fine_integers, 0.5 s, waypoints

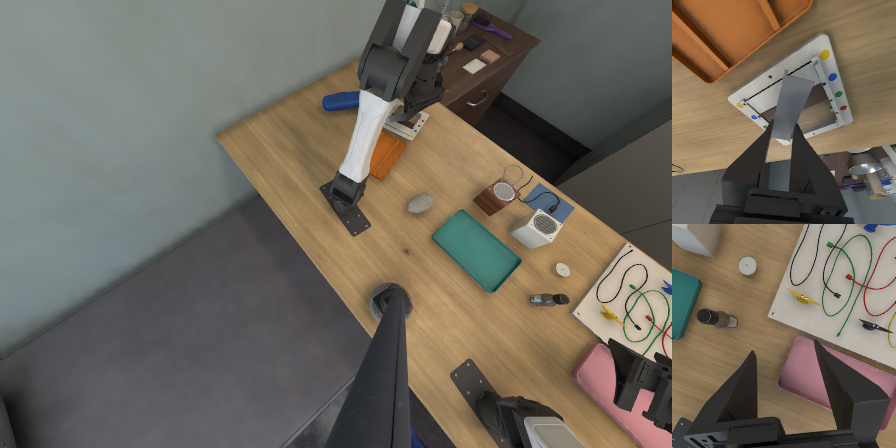R 343 -325 114, 39 23 -89, 63 -77 8, 75. L 420 460 52, 27 -2 -96, 34 94 8, 27. Camera -129 48 620, 20 32 -92, 85 -53 0
34284,-32524,11389,-27936,-10275,-7059,7500,41956,45966,5248,5126,28213,461,2698

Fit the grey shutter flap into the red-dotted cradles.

34286,-32521,11393,-27936,-10278,-7060,7500,47122,47989,4909,15008,23746,591,2392
